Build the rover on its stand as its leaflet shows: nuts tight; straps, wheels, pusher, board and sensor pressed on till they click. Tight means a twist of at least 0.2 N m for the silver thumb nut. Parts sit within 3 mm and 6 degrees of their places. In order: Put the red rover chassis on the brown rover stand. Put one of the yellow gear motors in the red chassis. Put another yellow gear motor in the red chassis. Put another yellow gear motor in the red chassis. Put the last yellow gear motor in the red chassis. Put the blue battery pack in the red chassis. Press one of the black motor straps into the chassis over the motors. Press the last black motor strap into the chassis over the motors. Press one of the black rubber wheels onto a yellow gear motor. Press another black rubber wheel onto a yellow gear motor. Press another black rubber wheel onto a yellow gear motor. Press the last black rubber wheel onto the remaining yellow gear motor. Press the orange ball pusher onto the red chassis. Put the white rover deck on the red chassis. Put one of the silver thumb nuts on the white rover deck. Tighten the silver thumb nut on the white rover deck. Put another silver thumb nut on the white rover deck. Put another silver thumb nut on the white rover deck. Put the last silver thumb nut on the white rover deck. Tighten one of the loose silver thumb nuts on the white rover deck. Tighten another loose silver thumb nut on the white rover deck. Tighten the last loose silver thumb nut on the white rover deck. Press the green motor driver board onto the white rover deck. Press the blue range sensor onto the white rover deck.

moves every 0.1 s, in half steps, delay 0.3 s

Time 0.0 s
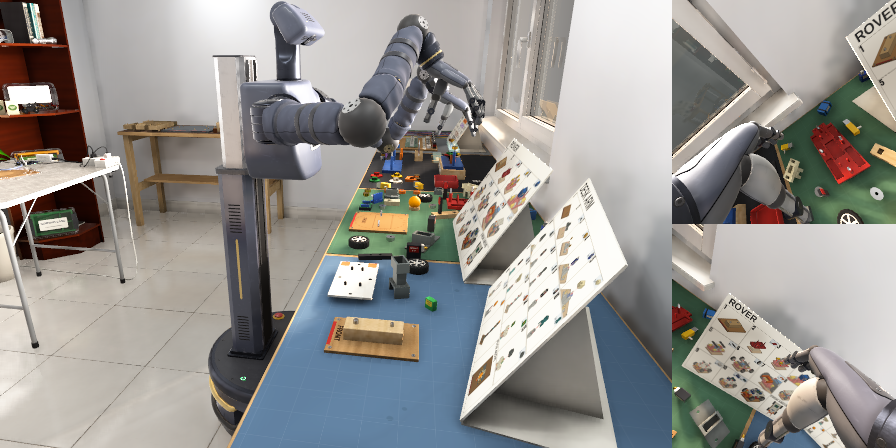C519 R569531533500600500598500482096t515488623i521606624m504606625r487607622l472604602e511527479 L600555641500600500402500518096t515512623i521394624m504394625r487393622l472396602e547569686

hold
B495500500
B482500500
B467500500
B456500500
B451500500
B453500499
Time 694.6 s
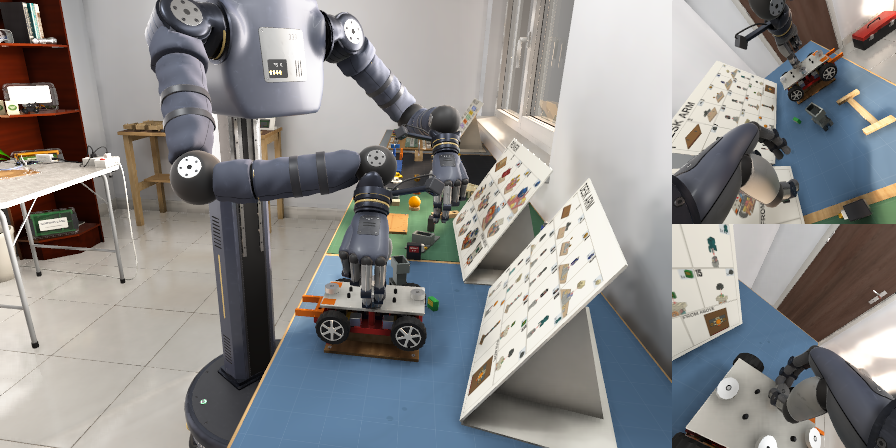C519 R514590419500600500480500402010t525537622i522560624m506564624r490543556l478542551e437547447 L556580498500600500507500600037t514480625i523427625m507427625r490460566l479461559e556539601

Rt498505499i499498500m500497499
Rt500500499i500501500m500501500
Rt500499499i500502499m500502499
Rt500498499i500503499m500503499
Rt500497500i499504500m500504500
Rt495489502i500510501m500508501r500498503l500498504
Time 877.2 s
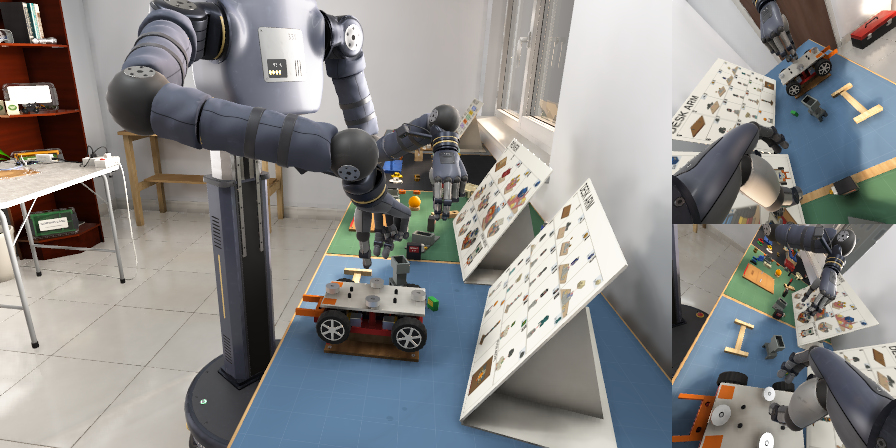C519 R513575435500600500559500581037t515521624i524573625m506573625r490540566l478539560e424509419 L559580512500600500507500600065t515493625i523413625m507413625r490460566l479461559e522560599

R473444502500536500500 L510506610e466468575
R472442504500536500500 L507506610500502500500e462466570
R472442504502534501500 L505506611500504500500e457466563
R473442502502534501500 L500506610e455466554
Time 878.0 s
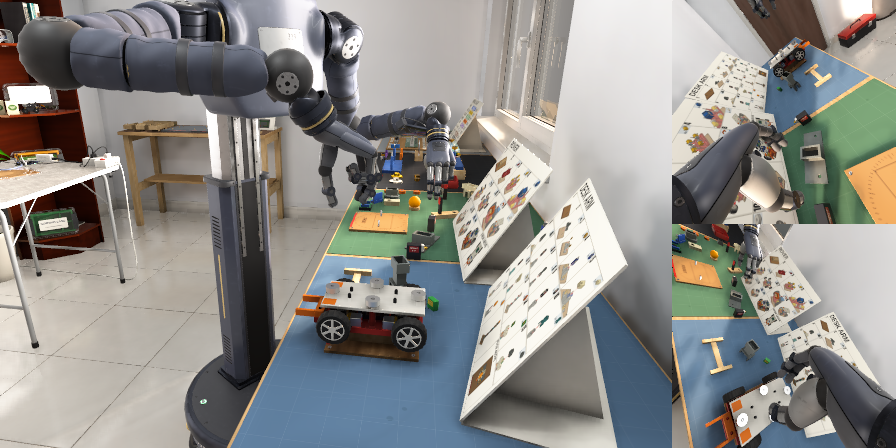C519 R501549436500600500592500539037t515521624i524573625m506573625r490540566l478539560e400494418 L564582561500600499510501599068t515495625i523412625m507412625r490460566l479461559e505546630

R473442502500536500500 L481508608502504501500
R473442502500536500500 L472508607502504501500
R473442502500536500500 L464508605500504500500
R473444502501536503500 L452508597500504500500
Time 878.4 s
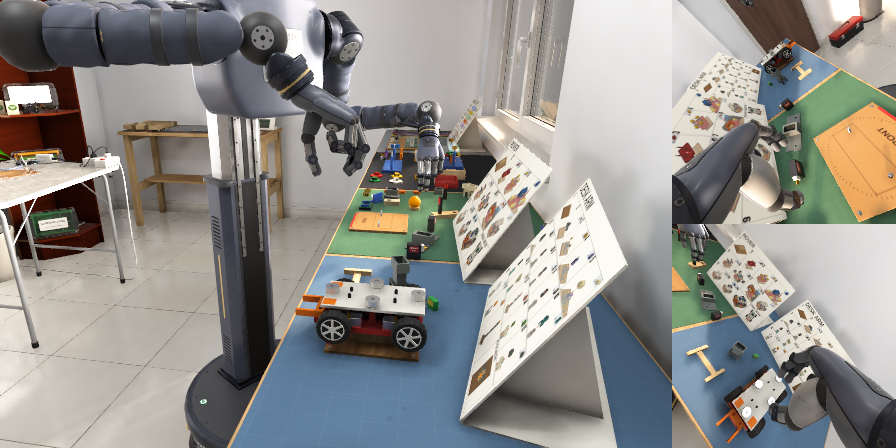C519 R496538437500600500599500515037t515521624i524573625m506573625r490540566l478539560e393490420 L562584582500600500512500599068t515495625i523412625m507412625r490460566l479461559e496540636

R473446502501534503500 L440506590502504501500e436486494
R478456501500526500500 L425506576502504501500e425498477
R486468501500518500500 L413510562e420488477
R493484500500510500500 L413520550502502501500
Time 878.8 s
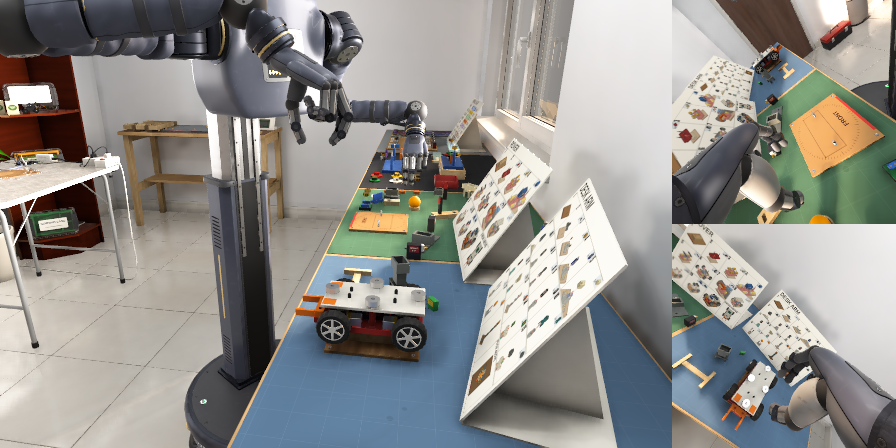C519 R490525437500600500599500488037t515521624i524573625m506573625r490540566l478539560e388485422 L554585605500600499516501599068t515495625i523412625m507412625r490460566l479461559e484533641

L421530541
R500500500 L438546528
L455556517
L471556508
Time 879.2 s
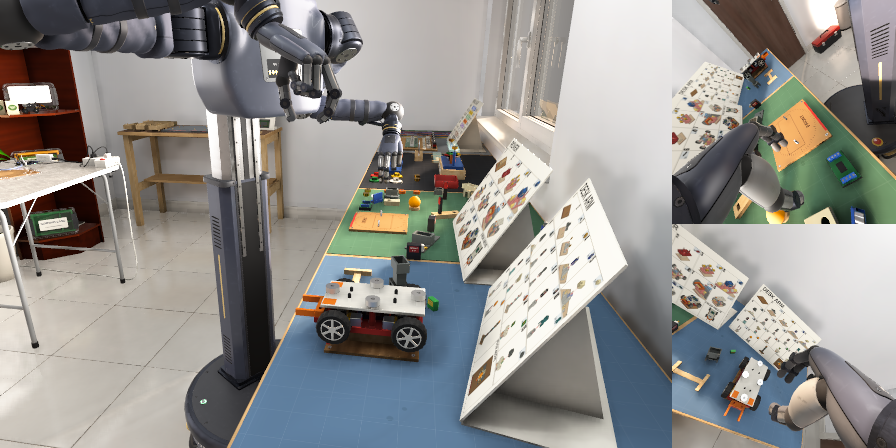C519 R486518437501600500596499473037t515521624i524573625m506573625r490540566l478539560e386483422 L534589621501600500518500598068t515495625i523412625m507412625r490460566l479461559e464529635

L481548505
L490528501
hold
hold
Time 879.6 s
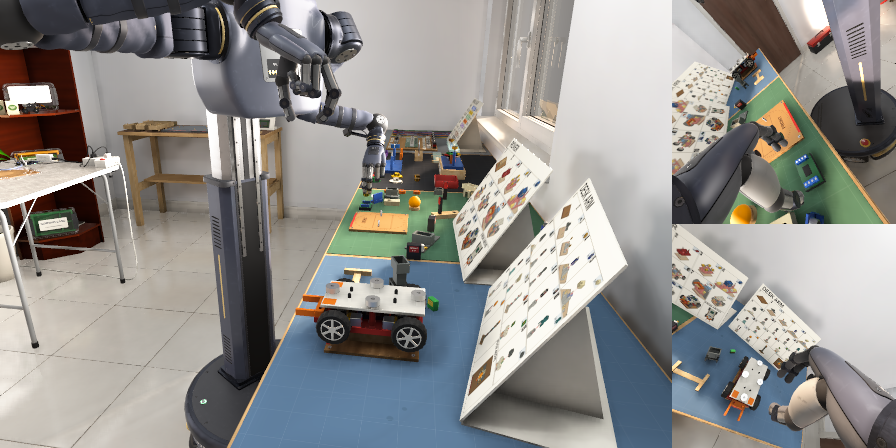C519 R486518437501600500596499473037t515521624i524573625m506573625r490540566l478539560e386483422 L525599624500600500518500598068t515495625i523412625m507412625r490460566l479461559e461530632

hold
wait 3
L500516500
L500534500500502500500
L500540500
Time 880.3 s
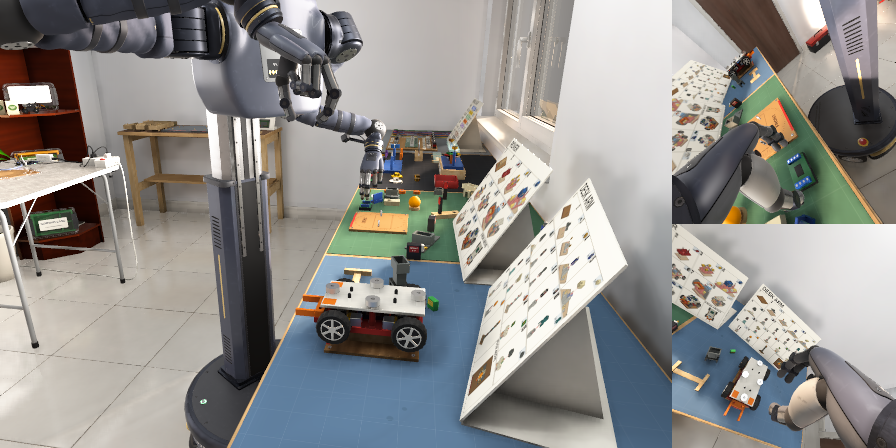C519 R486518437501600500596499473037t515521624i524573625m506573625r490540566l478539560e386483422 L524602624500600500518500598068t515495625i523412625m507412625r490460566l479461559e460531631

L500534500
L500520500
hold
hold
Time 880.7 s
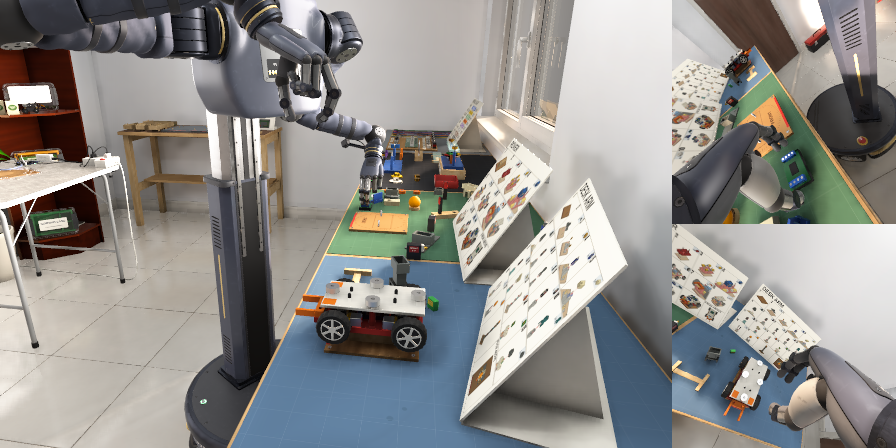C519 R487518437501600500596499473037t515521624i524573625m506573625r490540566l478539560e386483422 L524609624500600500519500598068t515495625i523412625m507412625r490460566l479461559e463534630

hold
Lt500496500i500505500m500505500
hold
Lt500496500i500505500m500505500
Lt500496500i500505500m500505500
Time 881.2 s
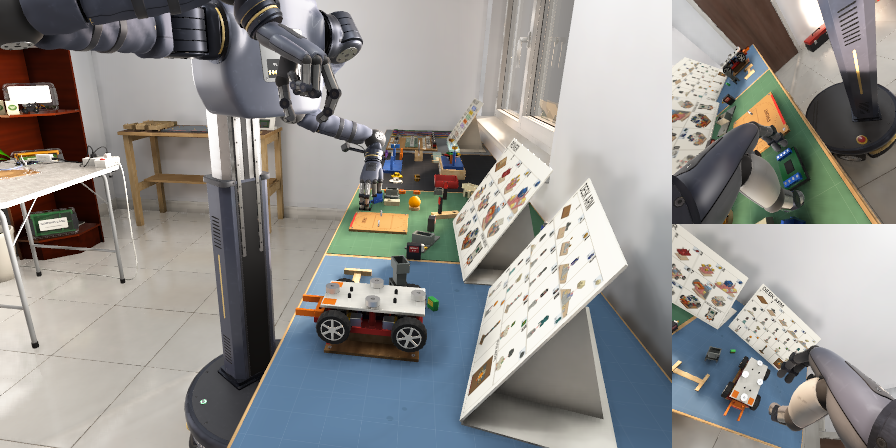C519 R486518437501600500596499473037t515521624i524573625m506573625r490540566l478539560e386483422 L524611624500600500519500598068t515495625i523412625m507412625r490460566l479461559e463534630

Li500505500m500505500
Lt500496500i500505500m500505500
Lt500496500i500505500m500505500
Lt500496500i500505500m500505500
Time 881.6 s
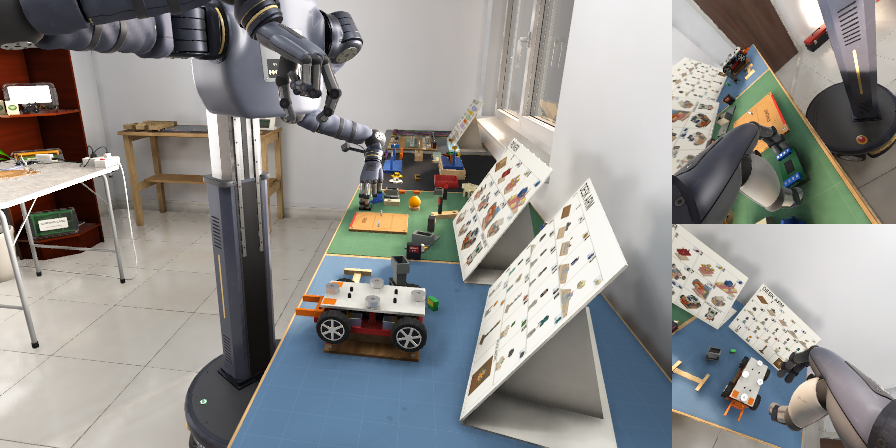C519 R486518437501600500596499473037t515521624i524573625m506573625r490540566l478539560e386483422 L524611624500600500519500598057t515490625i523418625m507418625r490460566l479461559e463534630

Lt500501500i500505500m500505500
Lt500496500i500501500m500501500
Lt501487498i500503499m500503498r500500498l500499498
Lt501479497i500506499m500506498r500500497l501500497
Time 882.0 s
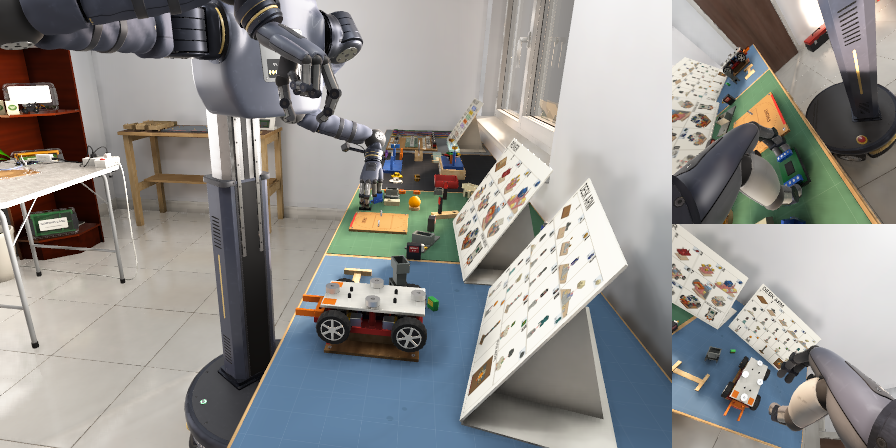C519 R486518437501600500596499473037t515521624i524573625m506573625r490540566l478539560e386483422 L524611624500600500519500598048t515487625i523423625m507423625r490460566l479461559e463534630

Li499508499m499508498l501500497
Lt501481497i499511499m499511498r500500497l501499497
Lr500500497l501500498
L500498500i499511498l500500498
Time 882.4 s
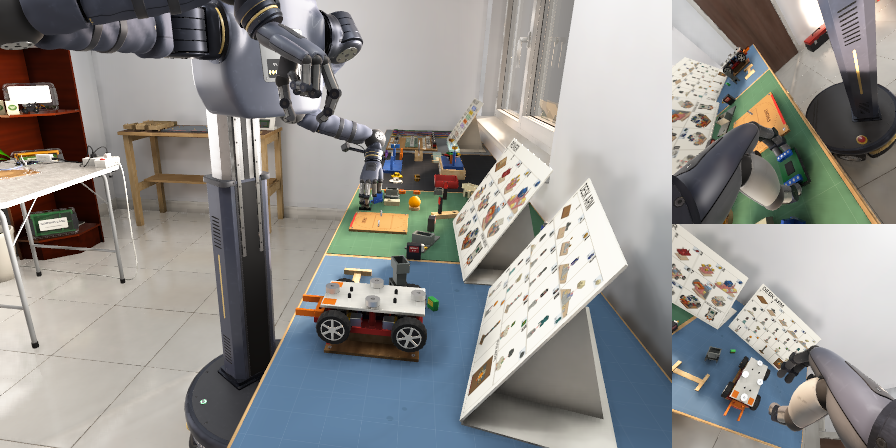C519 R486518437501600500596499473037t515521624i524573625m506573625r490540566l478539560e386483422 L524611624500600500519500598046t515485624i524424625m507424625r490460564l479461558e463534630

L500496500r500500497l500500498
L500492500
L500482500r500499497l500499498
L500468500
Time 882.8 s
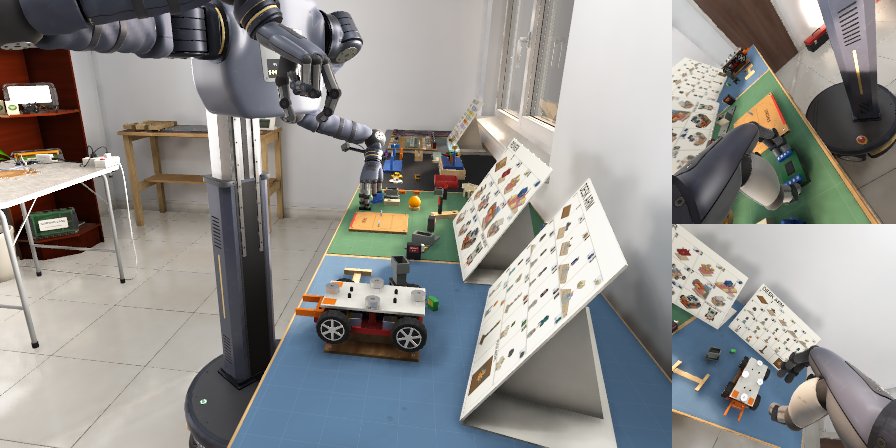C519 R486518437501600500596499473037t515521624i524573625m506573625r490540566l478539560e386483422 L524610624500600500519500598045t515485624i523425626m506425625r491460560l479460555e463534630

L500458500
L498456499t501480496r499499499l500499499
L500466500
hold
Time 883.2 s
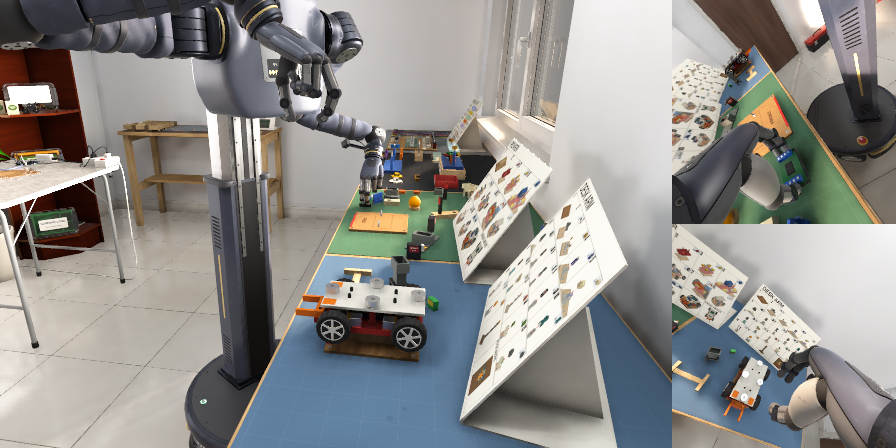C519 R486518437500600500596499473037t515521624i524573625m506573625r490540566l478539560e386483422 L524606624500600500519500598045t515485625i523425625m506425625r491459557l479460552e462532631

L500498500r500498499
hold
hold
hold
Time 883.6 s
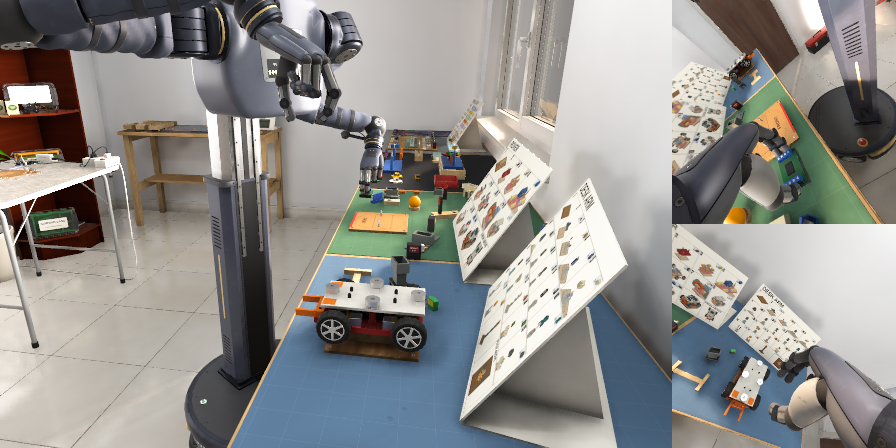C519 R486518437501600500596499473037t515521624i524573625m506573625r490540566l478539560e386483422 L524599624500600500519500598045t515485624i523425625m506425625r490458556l478459551e460529632

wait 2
L509472496e502500501
L522444490
L542434477
L562436463
L577454451500498500500
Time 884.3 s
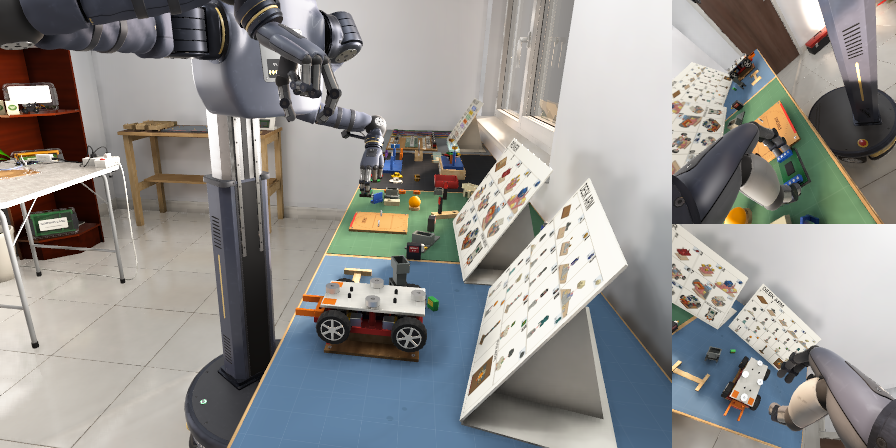C519 R486518438501600500596499473037t515521624i524573625m506573625r490540566l478539560e386483422 L525597624500600500519500598045t515485624i523425625m506425625r490457556l478459551e460529632

L583474441
L583486434500498500500
L580490427
L569492418498498499500
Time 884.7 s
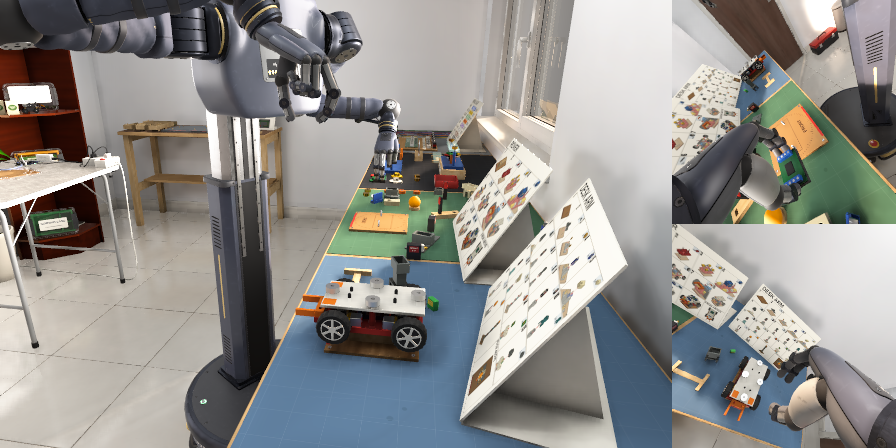C519 R486518437501600500596499473037t515521624i524573625m506573625r490540566l478539560e386483422 L539584615500600500518500598045t515485624i523425625m506425625r490457556l478459551e473532638

L558494409498498499500
L545494403
L536494400e561534474
L529494396e557536469
